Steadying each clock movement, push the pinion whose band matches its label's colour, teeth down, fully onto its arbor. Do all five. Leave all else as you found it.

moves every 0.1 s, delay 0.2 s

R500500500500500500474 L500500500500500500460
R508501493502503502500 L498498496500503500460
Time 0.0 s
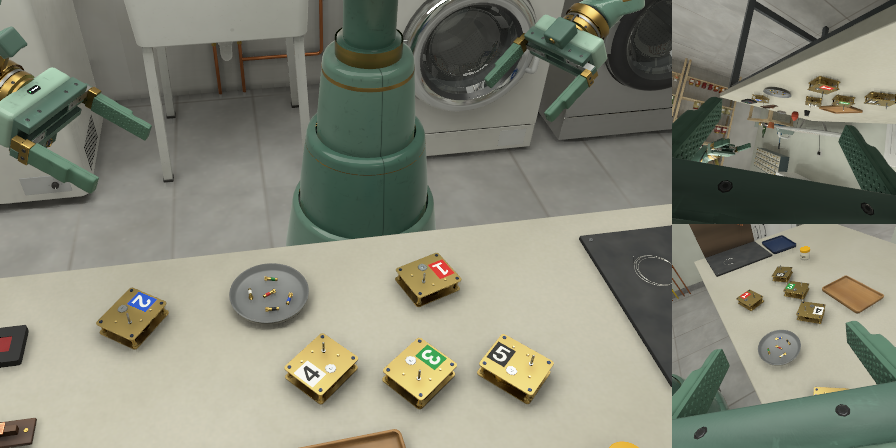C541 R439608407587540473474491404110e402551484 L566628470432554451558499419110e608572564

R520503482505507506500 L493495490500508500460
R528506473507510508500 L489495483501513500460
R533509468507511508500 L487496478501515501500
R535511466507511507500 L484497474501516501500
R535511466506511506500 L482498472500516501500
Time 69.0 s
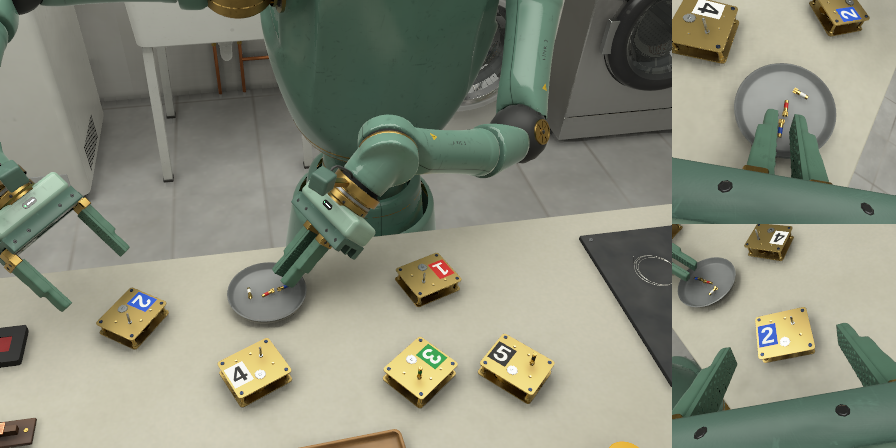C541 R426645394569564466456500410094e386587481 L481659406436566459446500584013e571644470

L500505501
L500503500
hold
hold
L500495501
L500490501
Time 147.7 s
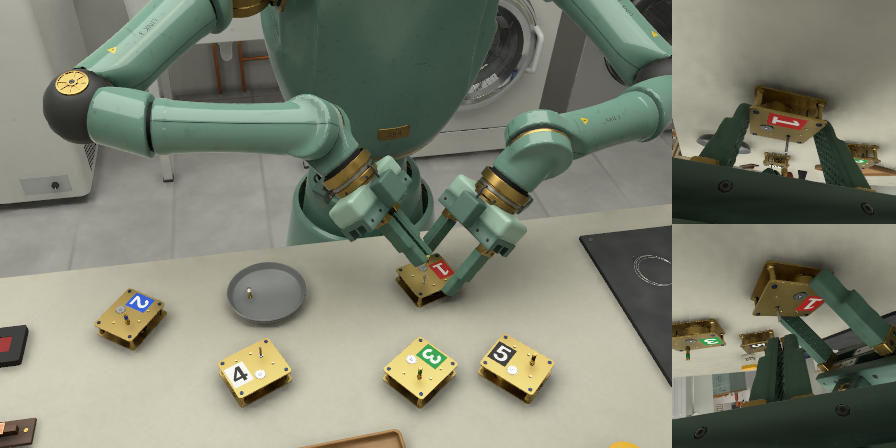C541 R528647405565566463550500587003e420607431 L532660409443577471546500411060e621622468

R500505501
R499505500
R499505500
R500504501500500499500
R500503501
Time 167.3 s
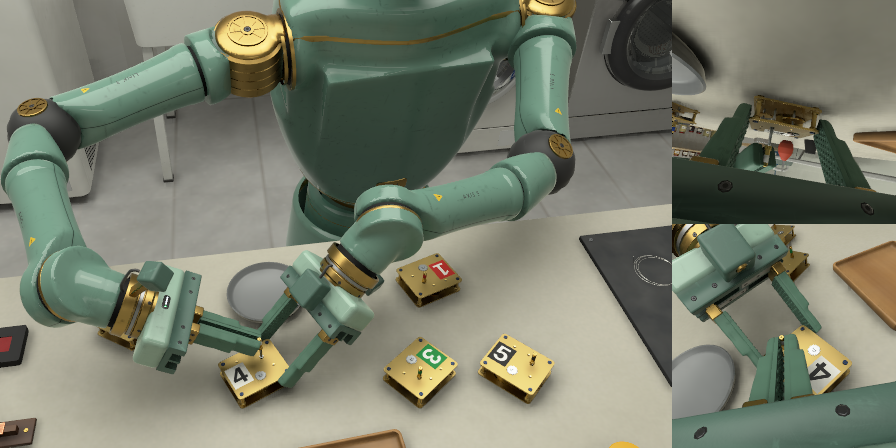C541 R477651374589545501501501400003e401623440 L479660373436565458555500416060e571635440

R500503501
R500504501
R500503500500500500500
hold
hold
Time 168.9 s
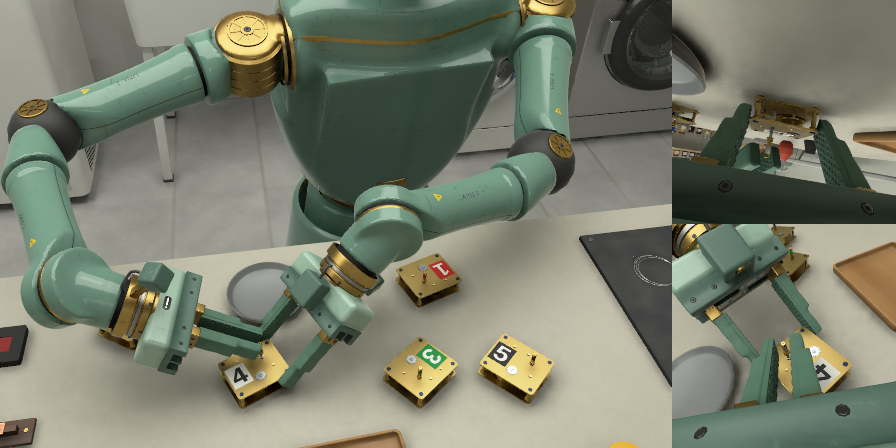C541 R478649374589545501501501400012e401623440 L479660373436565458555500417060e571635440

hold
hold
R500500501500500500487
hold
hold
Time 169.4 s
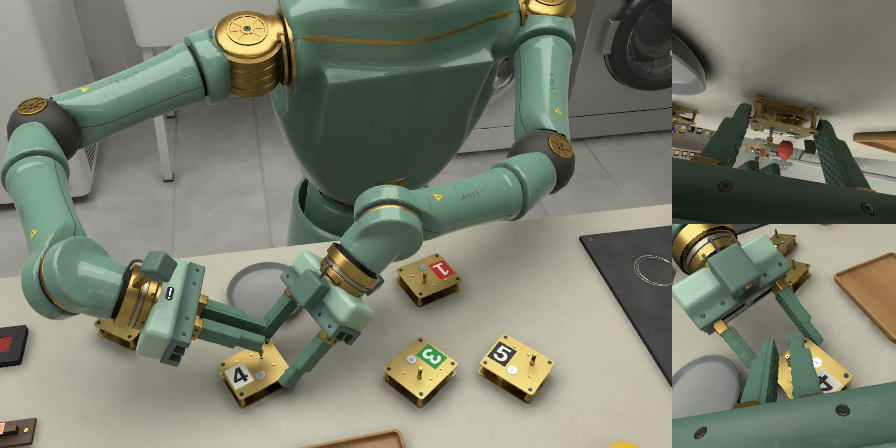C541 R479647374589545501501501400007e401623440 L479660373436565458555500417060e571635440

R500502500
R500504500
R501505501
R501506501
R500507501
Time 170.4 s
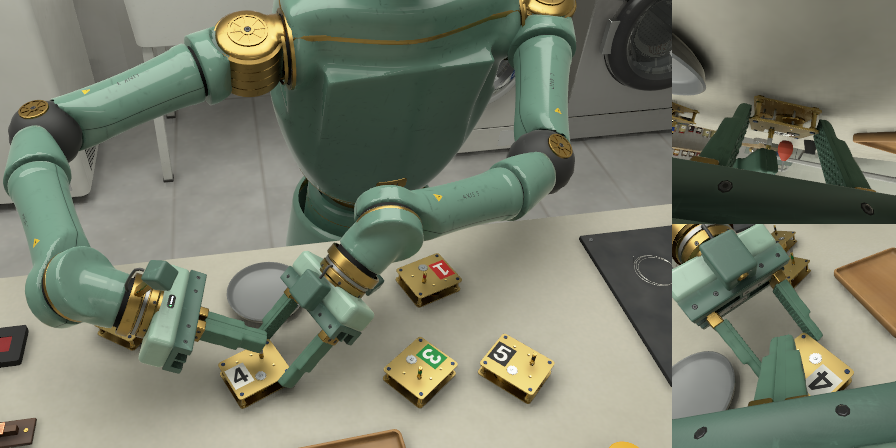C541 R479650374590543501501500400000e401624440 L479660373436565458555501417060e571635440

R500504500
R498498501 L500499501499501500524
R491491501
R485485501
R489489501
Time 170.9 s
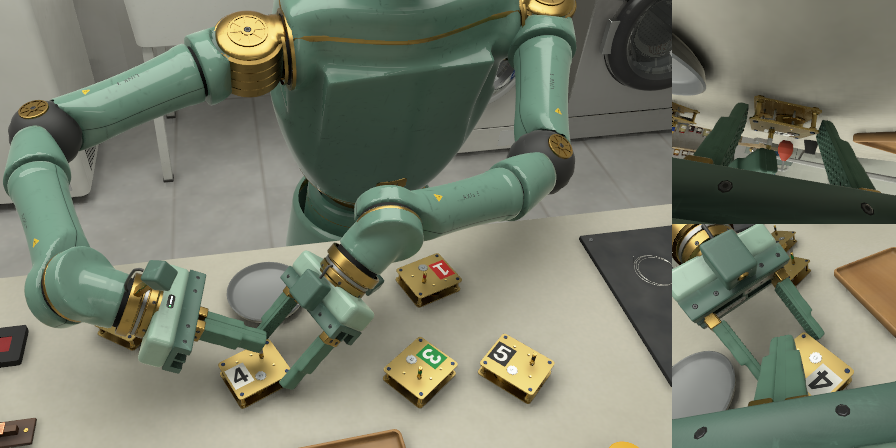C541 R478649374590544501501501400000e401623440 L479660373436564458555500416084e571635440

hold
R500499500 L500500500
hold
R500498501 L500497501
R498493501 L503486502
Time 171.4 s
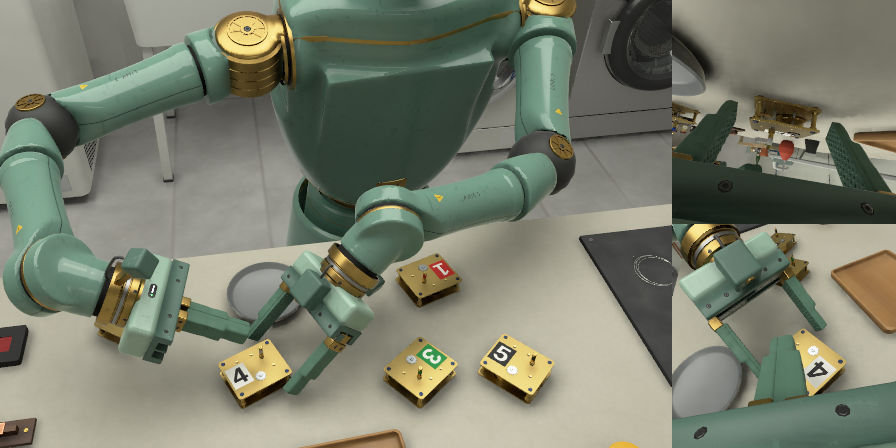C541 R474646374589545501501501400000e400622441 L479660373436564458555500416084e571635440

R496486501500500500530 L506473504
R493479501 L508462507
R489477500 L511456508
R484479500499500500500 L513456509
R482484501 L513462509
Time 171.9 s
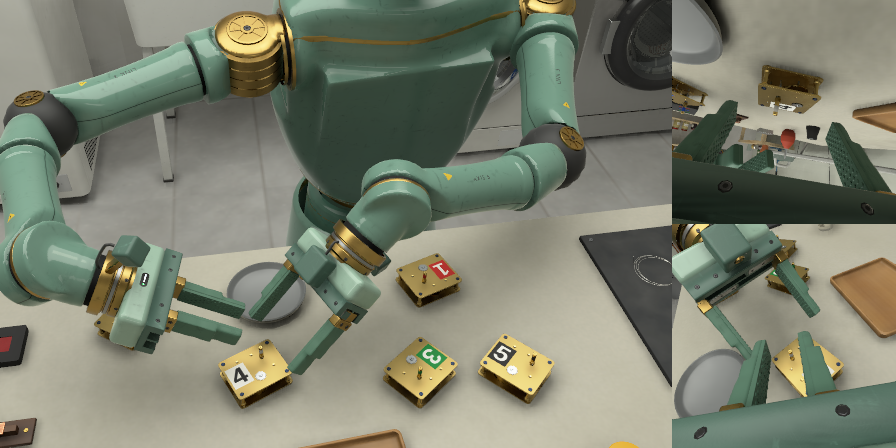C541 R471639374589545501501501400030e399620442 L482647375436564458555500416084e576628438

R489491501 L508477506
L502493502
L500499500
hold
hold
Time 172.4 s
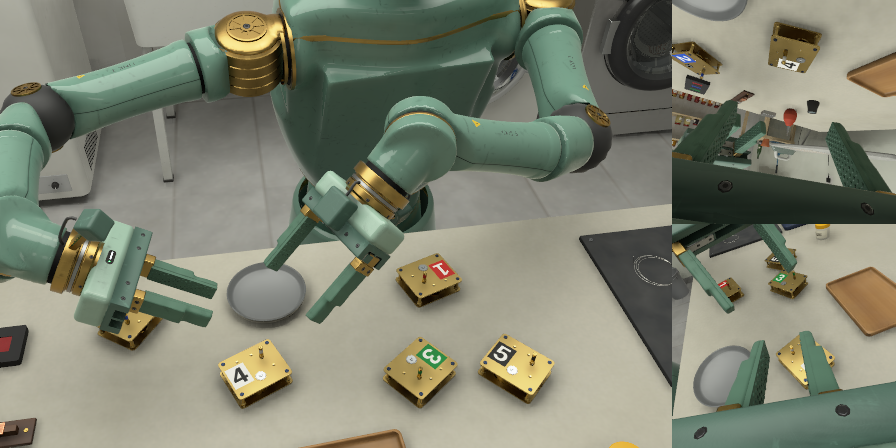C541 R466634374589545500500500400030e399619443 L486634378436564458555500416084e579623437

R500499501
hold
hold
hold
hold
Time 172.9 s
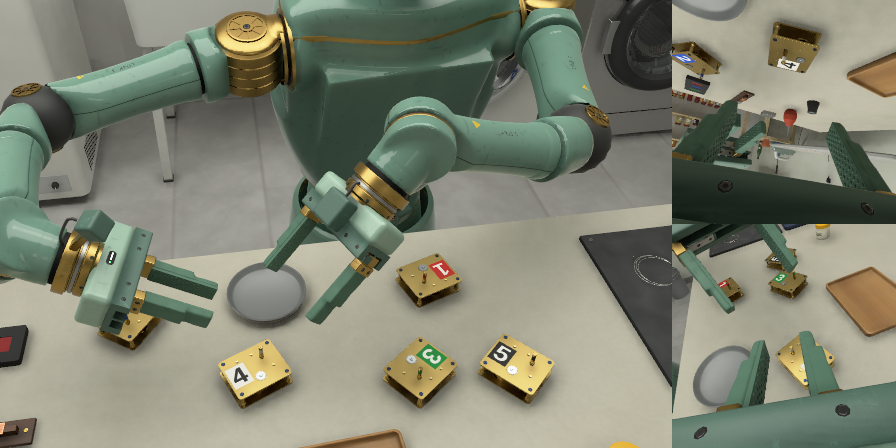C541 R466634374589545500501500400030e399619443 L486634378436564458555500416084e579623437

hold
hold
hold
hold
hold
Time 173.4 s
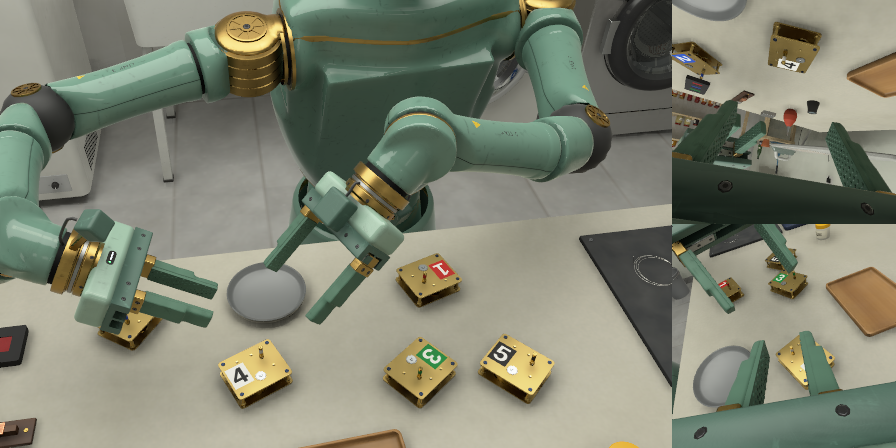C541 R466634374589545500501500400030e399619443 L486634378436564458555500416084e579623437

done
